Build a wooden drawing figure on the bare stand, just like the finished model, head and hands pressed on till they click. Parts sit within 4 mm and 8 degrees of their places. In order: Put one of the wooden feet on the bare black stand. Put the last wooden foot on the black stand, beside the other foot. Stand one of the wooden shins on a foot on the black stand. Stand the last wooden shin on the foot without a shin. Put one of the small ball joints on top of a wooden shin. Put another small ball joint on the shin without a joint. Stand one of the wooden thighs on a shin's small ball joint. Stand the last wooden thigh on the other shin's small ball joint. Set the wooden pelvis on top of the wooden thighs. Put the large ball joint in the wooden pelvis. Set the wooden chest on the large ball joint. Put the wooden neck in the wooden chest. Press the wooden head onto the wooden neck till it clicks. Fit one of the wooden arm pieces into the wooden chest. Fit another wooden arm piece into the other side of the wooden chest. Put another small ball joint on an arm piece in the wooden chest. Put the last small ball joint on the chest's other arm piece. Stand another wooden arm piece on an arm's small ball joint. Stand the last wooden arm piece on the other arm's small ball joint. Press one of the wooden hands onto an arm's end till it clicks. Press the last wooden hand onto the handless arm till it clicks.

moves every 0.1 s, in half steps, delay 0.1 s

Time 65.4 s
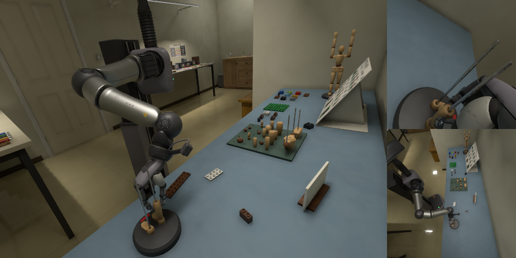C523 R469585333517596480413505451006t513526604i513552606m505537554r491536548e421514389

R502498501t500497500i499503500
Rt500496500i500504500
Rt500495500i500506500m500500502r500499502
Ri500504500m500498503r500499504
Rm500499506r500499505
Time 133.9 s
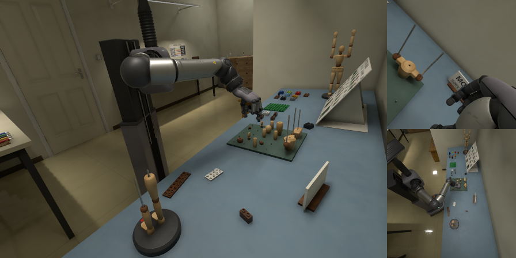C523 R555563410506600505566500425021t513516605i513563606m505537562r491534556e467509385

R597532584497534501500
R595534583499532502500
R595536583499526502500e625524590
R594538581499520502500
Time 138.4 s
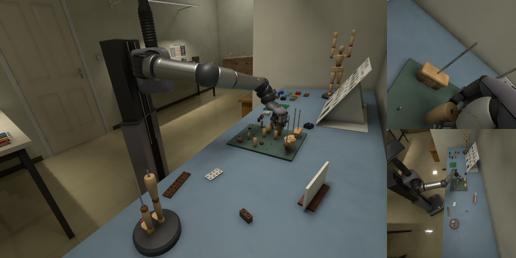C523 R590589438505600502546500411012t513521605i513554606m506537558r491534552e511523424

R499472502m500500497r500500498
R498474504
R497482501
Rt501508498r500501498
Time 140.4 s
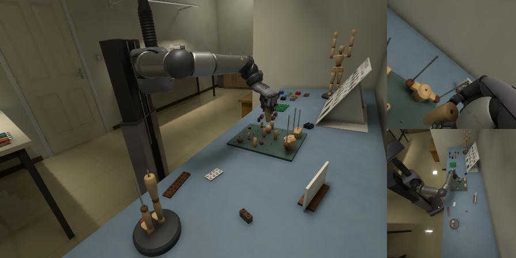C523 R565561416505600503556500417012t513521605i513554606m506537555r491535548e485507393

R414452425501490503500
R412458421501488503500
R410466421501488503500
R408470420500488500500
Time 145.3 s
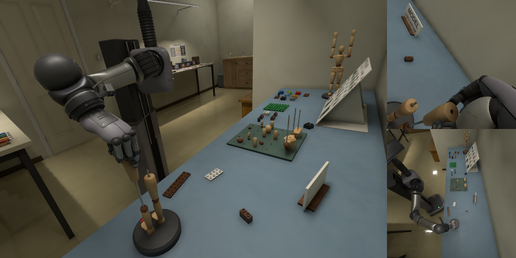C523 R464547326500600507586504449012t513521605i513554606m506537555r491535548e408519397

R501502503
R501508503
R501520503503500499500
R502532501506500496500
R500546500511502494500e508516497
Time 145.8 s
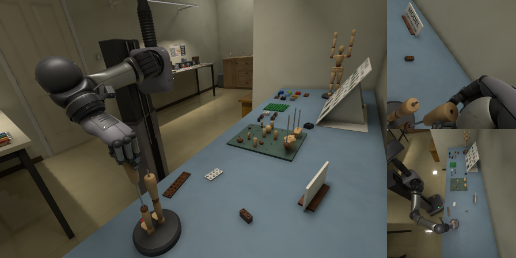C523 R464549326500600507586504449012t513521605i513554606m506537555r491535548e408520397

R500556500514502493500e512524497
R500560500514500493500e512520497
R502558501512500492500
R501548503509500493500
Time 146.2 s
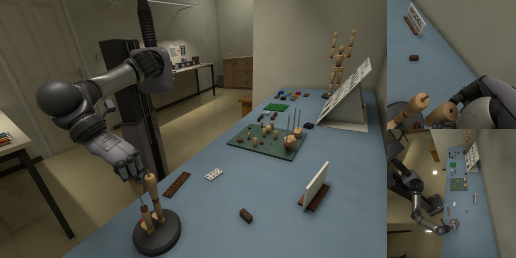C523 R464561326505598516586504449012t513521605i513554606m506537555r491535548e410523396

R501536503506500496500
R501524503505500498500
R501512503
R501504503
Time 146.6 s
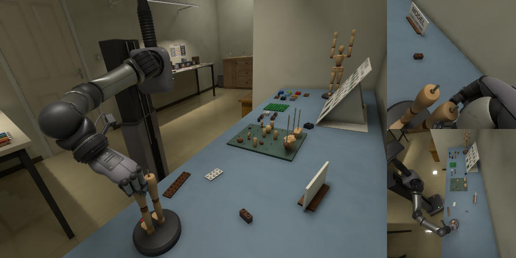C523 R464566326507598520586504449012t512521604i513554606m506537555r491535548e411524396

hold
hold
Rt500506499i501494499r500501500
Rt500502500i500498500r500501500
Rt500499500i500501500r500499500
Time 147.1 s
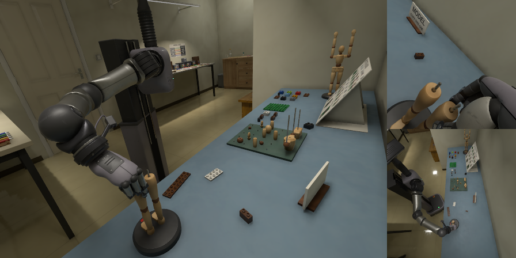C523 R464566326508598520586504449012t512521604i513555606m506537555r491535548e411525396

Rt500498500i500502500r500499500
Rt500496500i500503500
Rt501495500i500504500
Rt501495500i500507499m500500502r500500503
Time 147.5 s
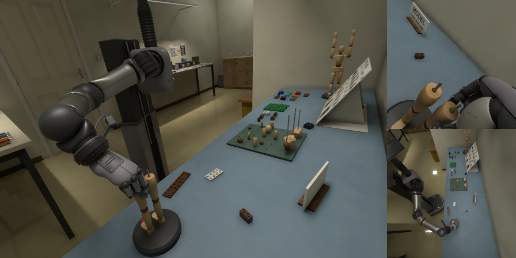C523 R464566326508598520586504449017t512518605i512558606m506537555r491535548e411525396

Rt500498500m500500505r500499505
hold
Ri500501500m500500505r500500504
R502498501
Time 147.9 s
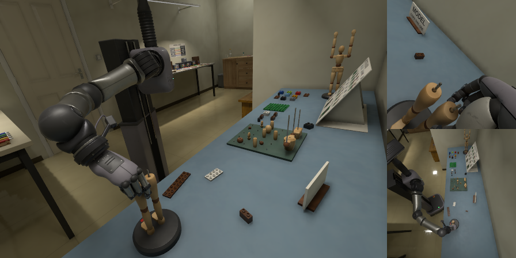C523 R464566326508598520586504449022t512515605i512563605m506537560r491534553e411525396

R500494500m500500503r500500502
R499488497
R497474497500502500500
R496460498498504499500
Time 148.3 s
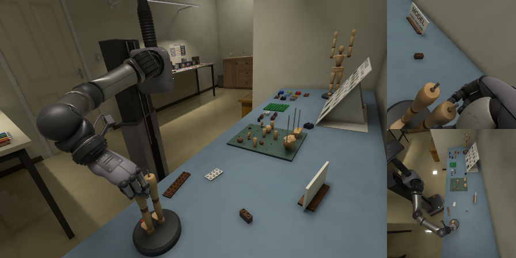C523 R463564325508598520586504449022t512515605i512563605m506537562r491534555e411524396

R500448506497506501500
R507440518499508502500
R526440535500510500500
R549448549500512500500e481500514
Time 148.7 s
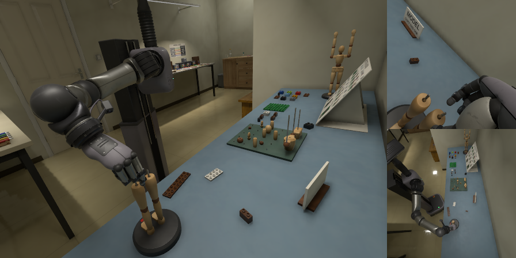C523 R465555328509598519583504445022t512515605i512563605m506537562r491534555e408521397

R572464561498512499500
R591478567498512499500
R605490570501510498500
R610494573501508498500
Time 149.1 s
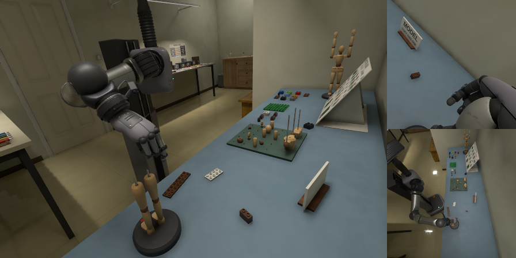C523 R479550339510598518579503439022t512515605i512563605m506537562r491534555e406521399

R612496573501508498500
R612496573498508499500
R612496573498508499500
R612496573499508497500
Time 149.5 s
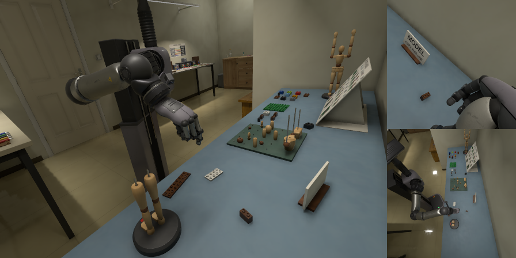C523 R500549352511598517576503435022t512515605i512563605m506537562r491534555e411518395

R613496572501508498500
R612496573501508498500
R612496573501508498500
R612498573499506497500
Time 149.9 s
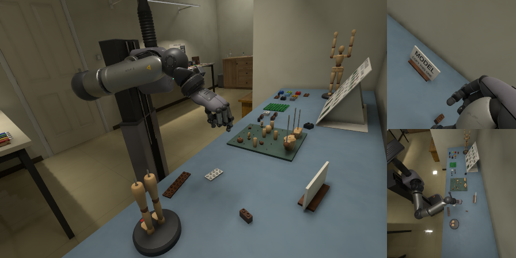C523 R520549366512598517572503431022t512515605i512563605m506537562r491534555e423514388

R612500575
R610502574
R609504576
R609506576498498499500
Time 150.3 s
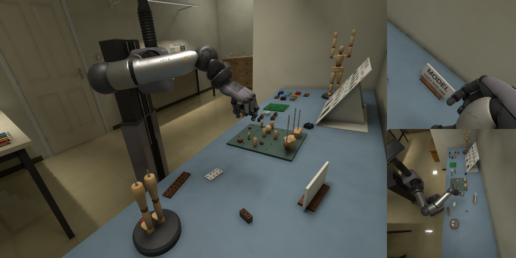C523 R540549379513598516571502430022t512515605i512563605m506537562r491534555e441510383

R608508578499496497500
R608508578499494497500
R606508577
R606508577500494500500
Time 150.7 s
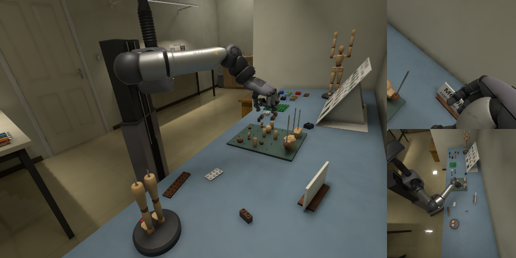C523 R560551393513598516573501432022t512515605i512563605m506537562r491534555e462505384

R606508577500494500500
R608508578499494497500
R606508577499494497500
R606508577e608506563
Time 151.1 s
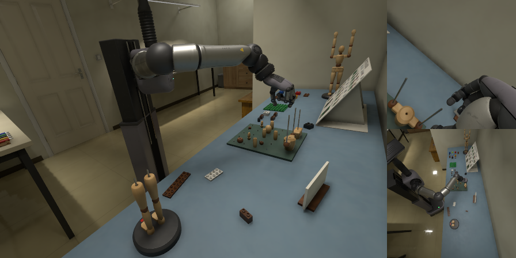C523 R579553406513598516576501435022t512515605i512563605m506537562r491534555e483503392

R601514575499496497500
R596522571499496497500
R582538563
R567556557
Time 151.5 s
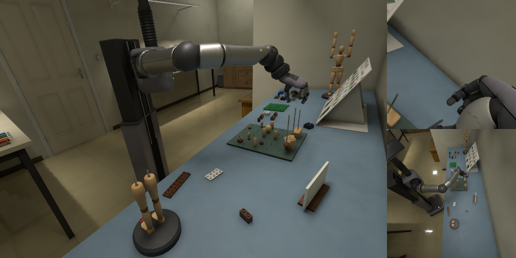C523 R597557419513598516577501436022t512515605i512563605m506537562r491534555e500505405

R548582546
R534600538498502499500
R520608530498504499500e529560549
R513608525e522564546
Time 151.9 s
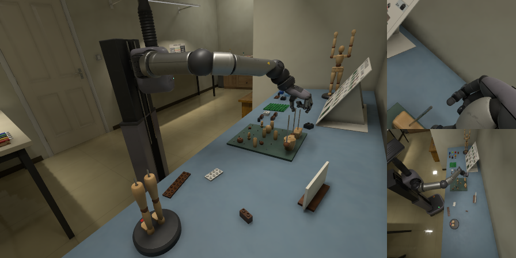C523 R605574427513598516577500436022t512515605i512563605m506537562r491534555e509514416

R507592518501504498500
R505572513
R502546510
R500528506
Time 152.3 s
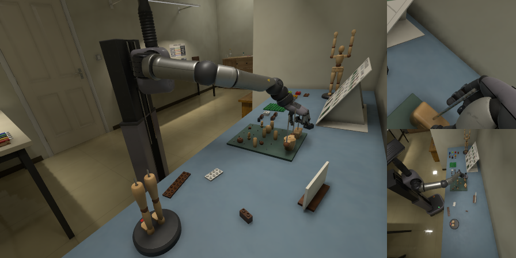C523 R606588430513598516576500435022t512515605i512563605m506537562r491534555e511522423

R499512502
hold
hold
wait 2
R497498501
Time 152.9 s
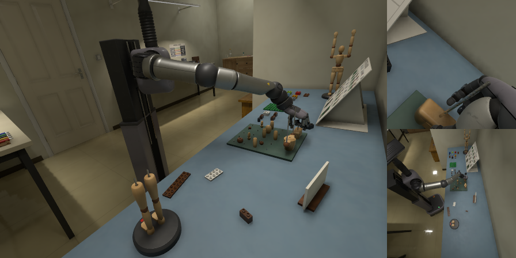C523 R606590430514598516576500435022t512515605i512563605m506537562r491534555e511523424

R496496500
hold
hold
hold
R498504504
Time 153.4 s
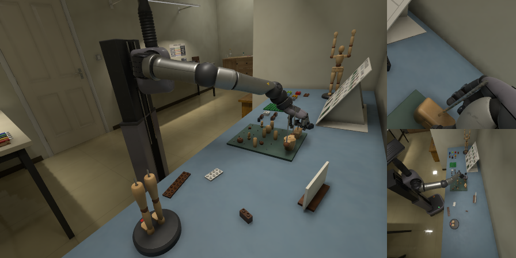C523 R606590429514598516576500434022t512515605i512563605m506537562r491534555e511523423

R498510504
R498520506
R498526504
R497526503
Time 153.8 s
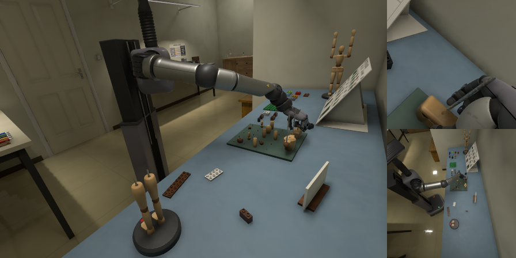C523 R606593430514598516576500434022t512515605i512563605m506537562r491534555e511525425

R497518501
R499508502
hold
hold
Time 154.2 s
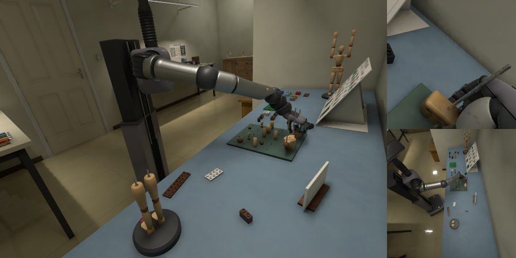C523 R606596430514598516576500435022t512515605i512563605m506537562r491534555e512526426

hold
Rt500505500i500496500
Ri500495500
Rt500505500i500495500
Rt500505500i500495500
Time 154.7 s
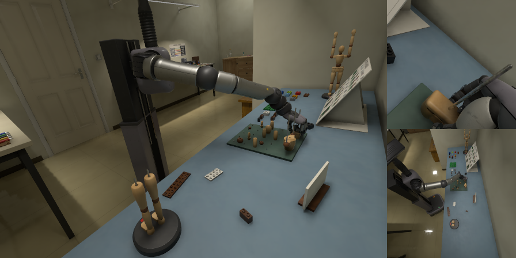C523 R606596430514598516576500434015t512520605i512559605m506537562r491534555e512526426

Rt500505500i500494500
Rt500505500i500499500
Rt501503499i501496499
Rt501507498i502492498m500500498r500500499
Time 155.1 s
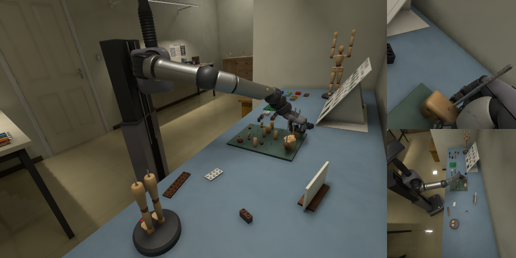C523 R606596430514598516576500434012t512522605i513558606m506537562r491534555e512526426

Rt501511496i502487496m500500497r500500497
Rt501511497
Rt501511497i501488497m500500497
R497494501m500500497r500500498
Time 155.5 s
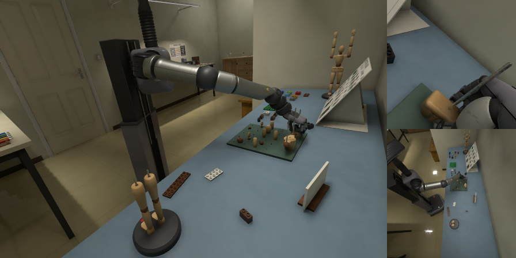C523 R606596430514598516576500434011t513523604i513556605m506537559r491534552e512526426

R497488501r500500498
R497478501m500500497r500500498
R498470504r500501498
R498470504
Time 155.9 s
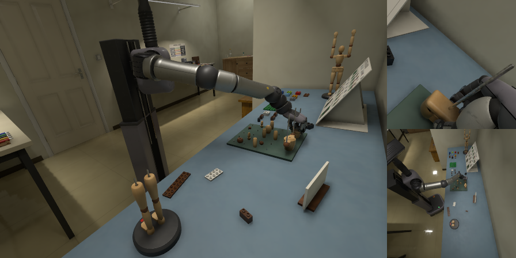C523 R606593430514598516576500434011t513523604i513557605m506537556r491534550e511524424

R499476502m500500498r500501498
hold
R499492502
Rm500501498r500501498
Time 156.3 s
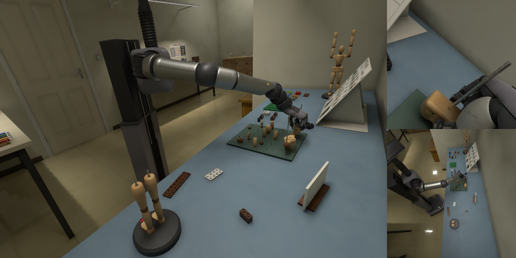C523 R606591430514598516576500434011t513523604i513556605m506537554r491535548e511523424

hold
hold
R495492502
R490486504
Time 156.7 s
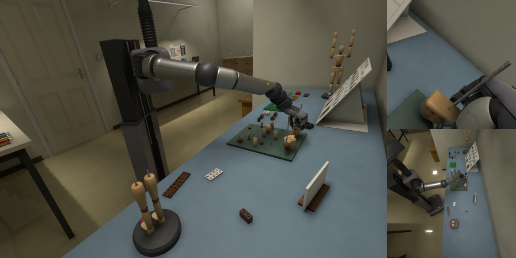C523 R606590430514598516576500434012t513523604i513556605m506538552r491536547e511522423

R476476510498504499500e486482470
R460466513498510499500e481474457
R439454511500520500500e468468441
R423448502500528500500e464464437
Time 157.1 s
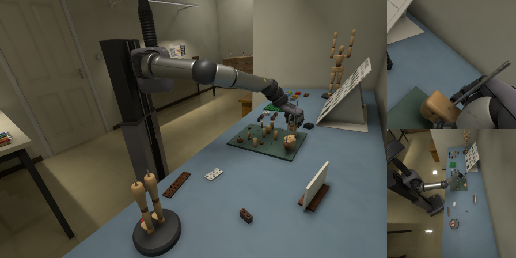C523 R599585431515598515572500430012t513523604i513556605m506538552r491536547e508518416

R412446487500536500500
R408446470500544500500
R407448448500552500500
R409450433500556500500
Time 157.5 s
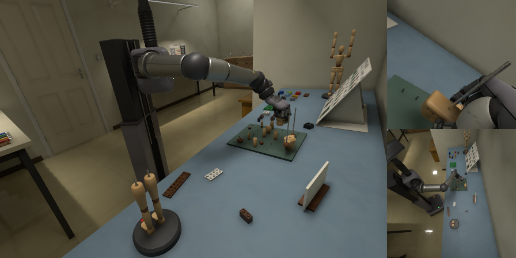C523 R583576426519598510551499414012t513523604i513556605m506538552r491536547e500511405

R411450423500560500500
R412450420499562502500
R413452418499562502500e449486461
R413452418499562502500e445492461
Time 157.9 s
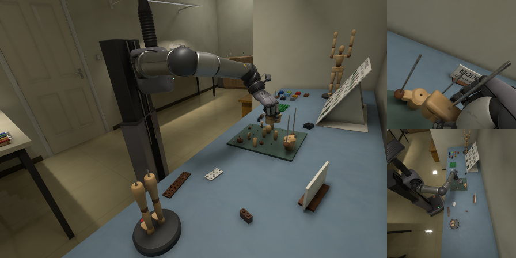C523 R566566409522598502511499401012t513523604i513556605m506538552r491536547e490507396

R414452416499562502500
R414452416499562502500
R414452416499562502500
R413450418499562502500
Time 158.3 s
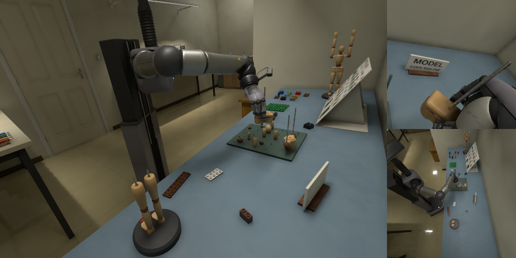C523 R552559395521598494478499402012t513523604i513556605m506538552r491536547e480505390

R412452420499562502500
R410454421499564502500
R409456423499564502500
R406458424499566502500e447482486
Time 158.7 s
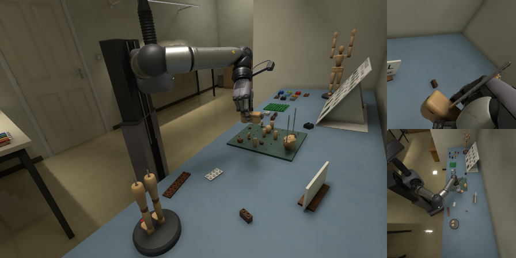C523 R534550379516598486438499421012t513523604i513556605m506538552r491536547e470503386

R405462427499568502500e449462492
R401464430499568502500e451448497
R401464432499568502500e452442501
R401464432499568502500e455446505
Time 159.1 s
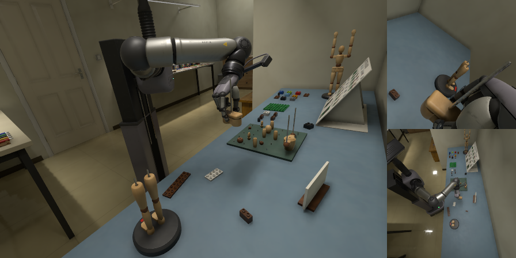C523 R519544367509598480414498449012t513523604i513556605m506538552r491536547e461495385

R401464432499570502500e458448508
R400464429501570503500e463452510
R400464429501570503500e471456512
R400464429499568502500e477460512
